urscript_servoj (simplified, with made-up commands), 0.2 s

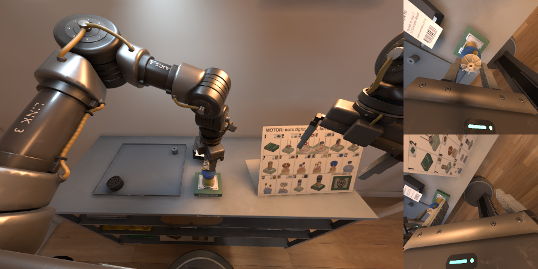R joints 150 41 -113 133 -74 44 -142, 359 -267 340, 0 0 -100, -64 -77 0, 110. L joints 115 2 -104 109 -69 19 -49, 432 12 176, 0 0 -100, -91 -41 0, 45. Torso joints 687. Base. Camera 133 9 589, 73 8 -67, 11 -99 0
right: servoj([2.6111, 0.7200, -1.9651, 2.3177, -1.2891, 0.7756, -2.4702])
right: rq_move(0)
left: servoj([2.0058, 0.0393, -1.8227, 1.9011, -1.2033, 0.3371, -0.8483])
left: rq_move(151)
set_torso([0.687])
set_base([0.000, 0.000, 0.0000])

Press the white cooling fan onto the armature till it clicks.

left: servoj([1.9975, 0.0404, -1.8278, 1.9038, -1.2009, 0.3270, -0.8483])
left: rq_move(175)
